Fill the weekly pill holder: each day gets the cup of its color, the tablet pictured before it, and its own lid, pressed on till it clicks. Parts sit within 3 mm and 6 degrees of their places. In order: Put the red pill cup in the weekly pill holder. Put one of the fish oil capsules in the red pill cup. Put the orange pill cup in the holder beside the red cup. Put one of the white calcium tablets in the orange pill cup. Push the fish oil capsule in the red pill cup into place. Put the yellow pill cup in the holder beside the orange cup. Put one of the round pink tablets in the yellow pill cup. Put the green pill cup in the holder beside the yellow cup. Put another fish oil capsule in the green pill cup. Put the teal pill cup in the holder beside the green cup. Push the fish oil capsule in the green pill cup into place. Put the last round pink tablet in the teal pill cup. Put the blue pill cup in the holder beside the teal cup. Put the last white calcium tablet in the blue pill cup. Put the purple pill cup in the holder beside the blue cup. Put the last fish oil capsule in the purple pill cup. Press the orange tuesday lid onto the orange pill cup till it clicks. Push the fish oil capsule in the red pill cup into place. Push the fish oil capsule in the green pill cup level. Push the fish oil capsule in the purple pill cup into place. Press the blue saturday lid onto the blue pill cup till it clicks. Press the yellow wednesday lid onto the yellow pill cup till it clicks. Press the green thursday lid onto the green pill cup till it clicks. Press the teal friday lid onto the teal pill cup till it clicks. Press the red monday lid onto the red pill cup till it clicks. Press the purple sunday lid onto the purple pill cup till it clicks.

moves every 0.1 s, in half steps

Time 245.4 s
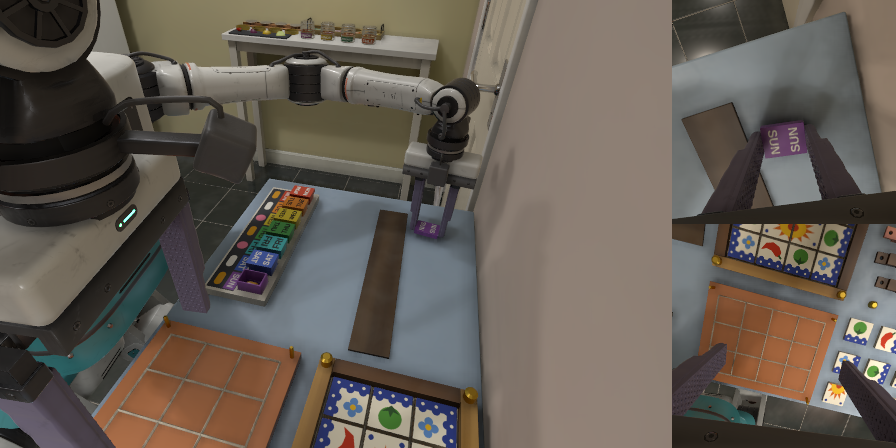C538 R469571290500600500486500401128e435529228 L552622401501600500592500462046e489561442

L487448494
L474460488
L449474476500498502500
L425488462500496502500
L414496458500496502500e487500530
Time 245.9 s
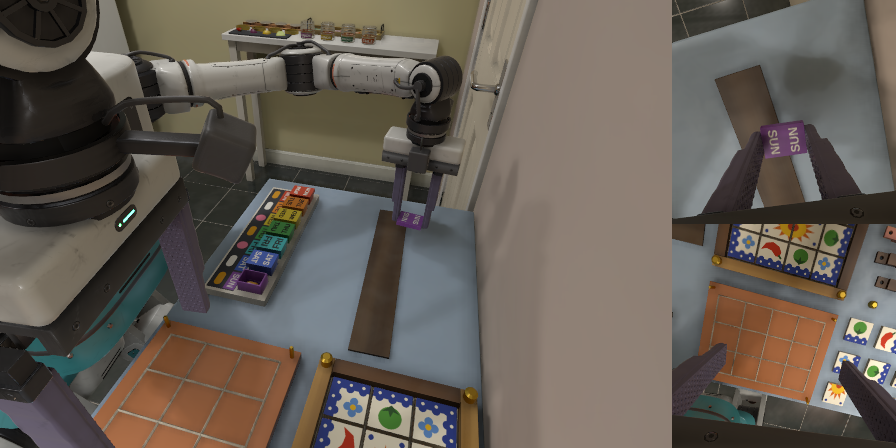C538 R469571290500600500486500401128e435529228 L539612394501600501593499463046e487558446

L410500457498496502500e488498524
L410500455498494502500
L410500455500494502500
L410502455500496502500
L410502455500496502500
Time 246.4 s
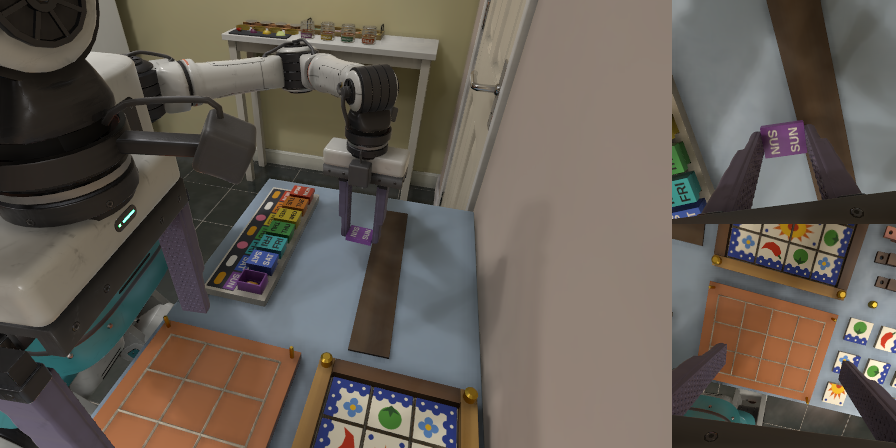C538 R469571290500600500486500401128e435530228 L514612382501600500595499468046e485558451

L410500455500496502500
L410500455500496502500
L410500455500496502500
L410500455500494502500
L410502455
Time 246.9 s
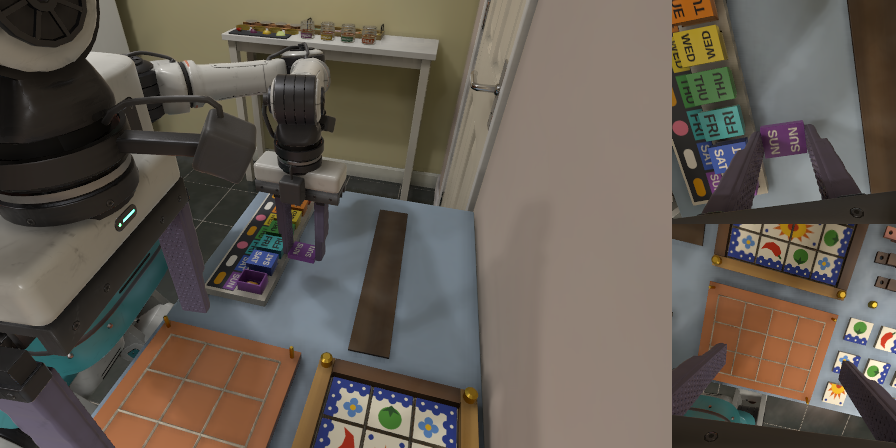C538 R469571290500600500486500401128e435530228 L489612370501600501596499472046e488558445

L414504458500496502500
L421506461500496502500e519494454
L432506467498496502500e513492454
L451506476
L472506485500498502500
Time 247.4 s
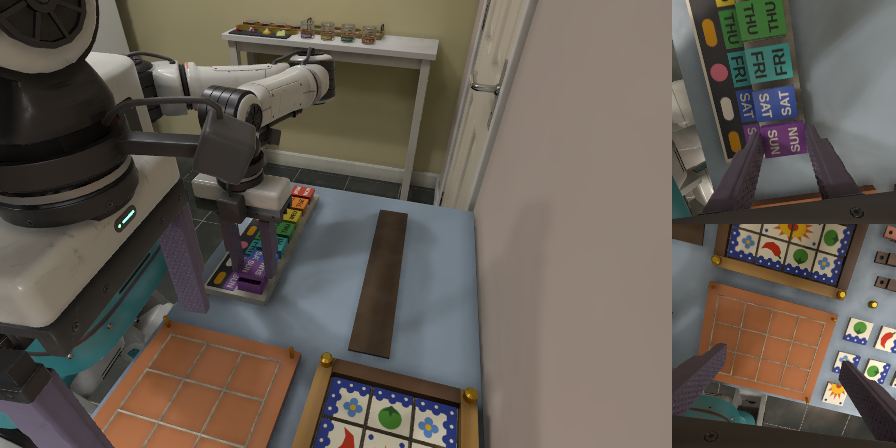C538 R469571290500600500486500401128e435530228 L471614361501600500597499475046e493557433

L487502494
L496500497
hold
hold
L502506500
L502512498498500500500
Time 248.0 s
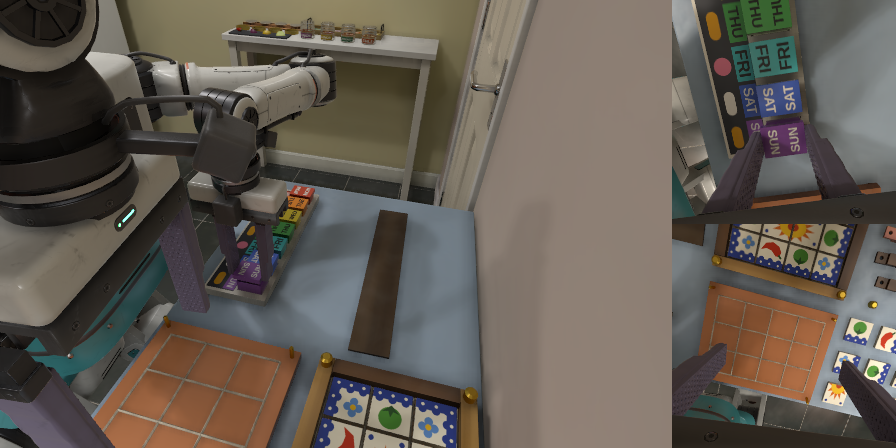C538 R469571290500600500486500401128e435530228 L470614361500600500597500475046e493558431

L502510498
L500506500
L500506500
L500510500
L500516500
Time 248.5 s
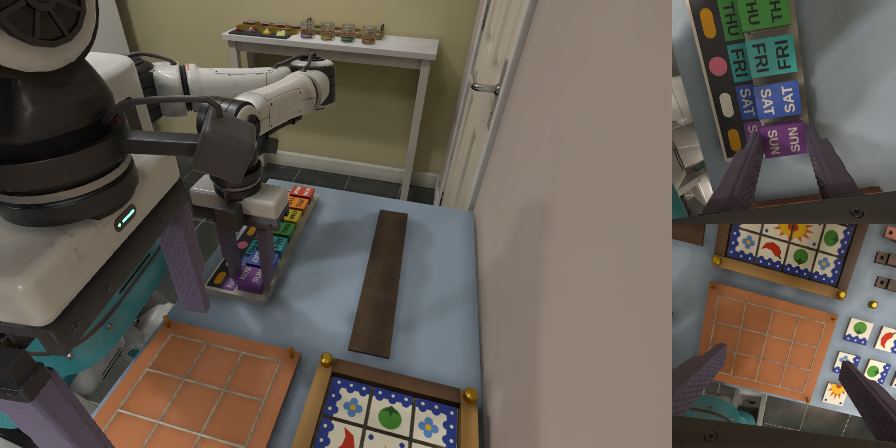C538 R469571290500600500486500401128e435530228 L470617360500600499597500475046e493559432

L500522500
L500528500
L500532502
L500532502
hold
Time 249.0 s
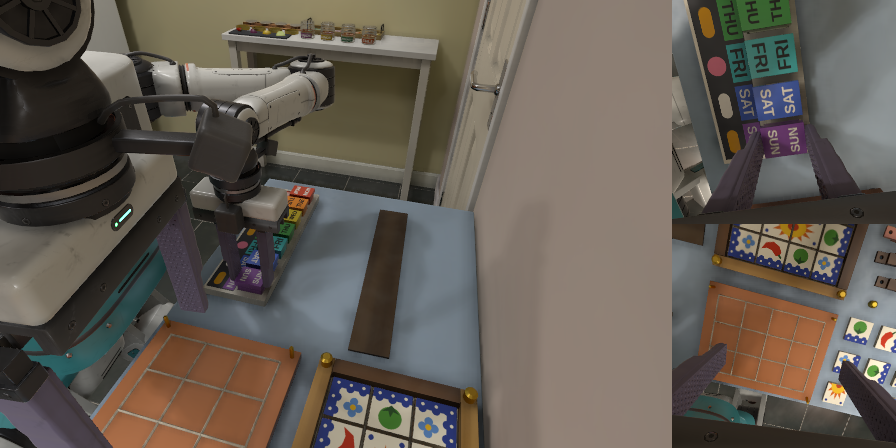C538 R468571290500600500486500401128e435530228 L470617360501600499597499475046e493560432

hold
L500516500
L500504500500500502513
L500500500
L500500500500500500500
hold
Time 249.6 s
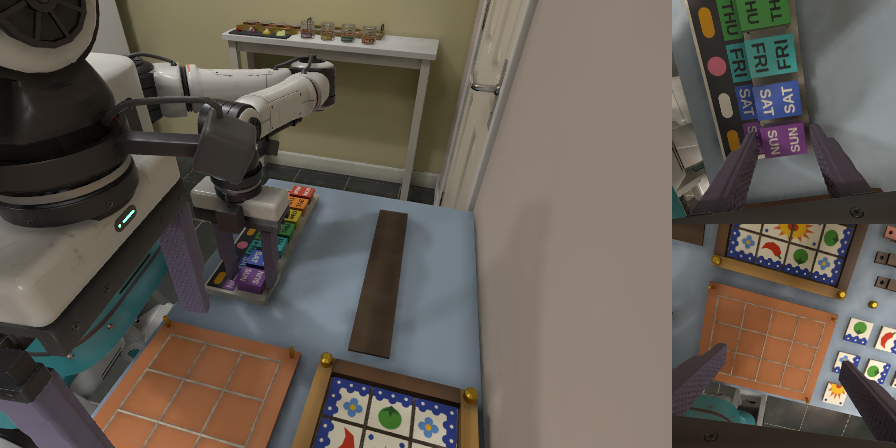C538 R469571290500600500486500401128e435530228 L471617360500600499597500475059e493560432

hold
hold
L500480502
L502456500500500500530
L507434493e501456492
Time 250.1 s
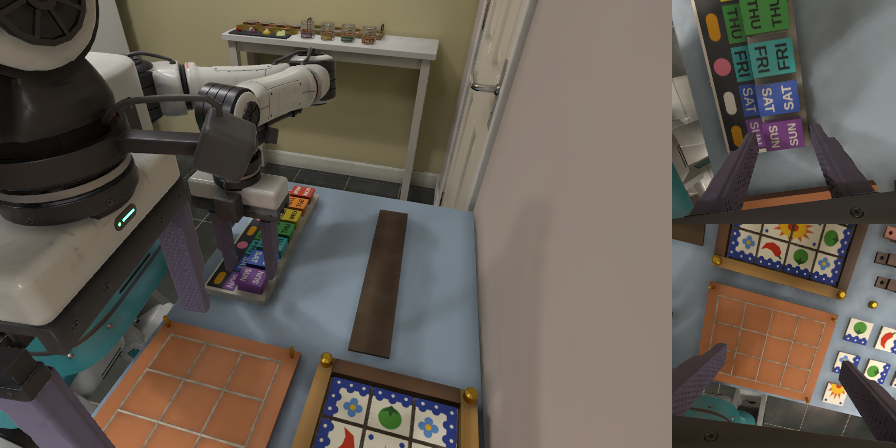C538 R469571290500600500486500401128e435530228 L471611360500600499597500475059e493557432

L514422486e498430488
L524424477e497430483
L527434472e498448475
L524454476e497460481
L519472483e493462491
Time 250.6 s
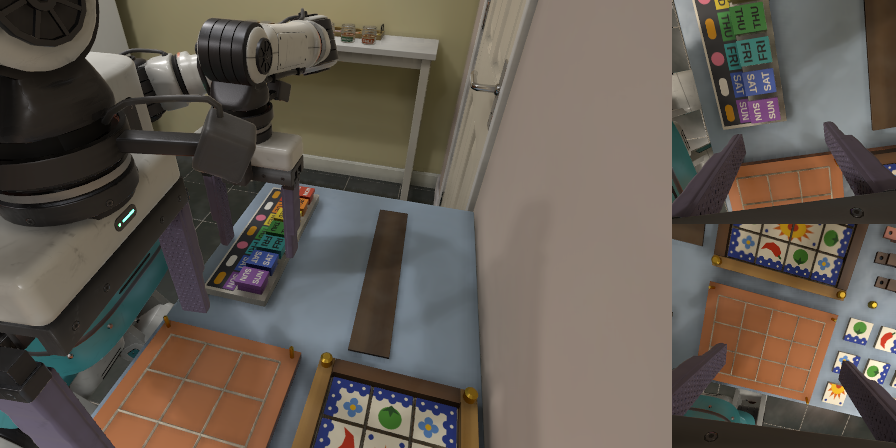C538 R469571290500600500486500401128e435529228 L477593354500600500597500475089e492541427

L509488491e494476497
hold
hold
L500500500
hold
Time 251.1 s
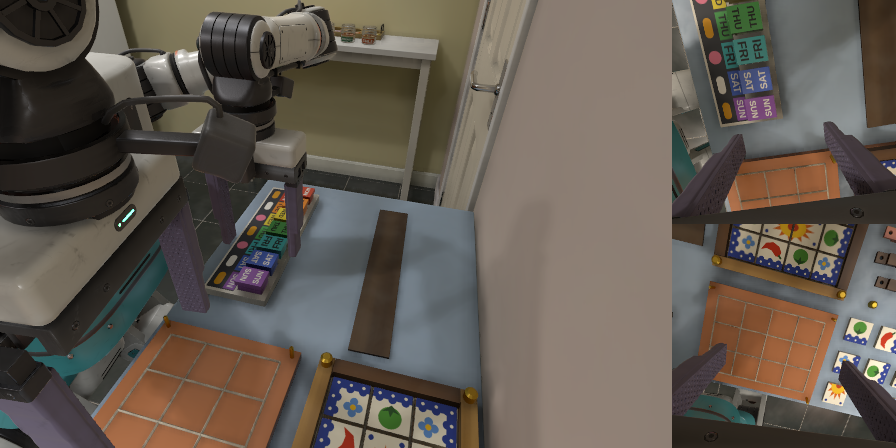C538 R469571290500600500486500401128e435530228 L478592354500600499597500475089e492538427

hold
hold
hold
hold
hold
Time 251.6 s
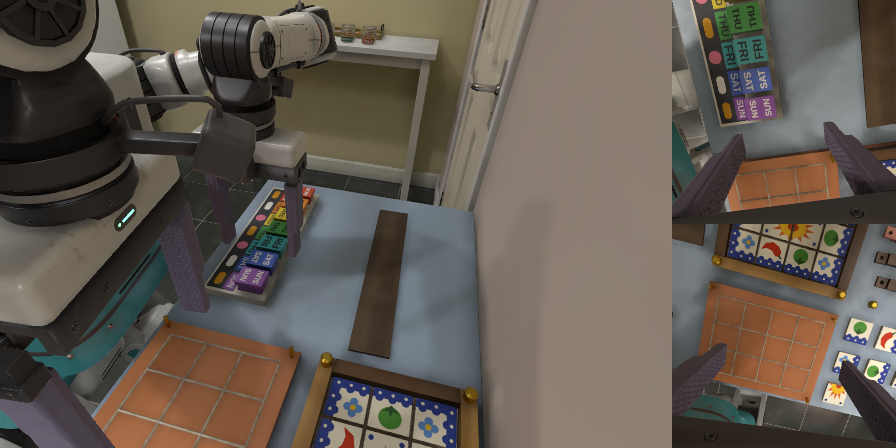C538 R469571290500600500486500401128e435530228 L478592354500600499597500475089e492538427

done
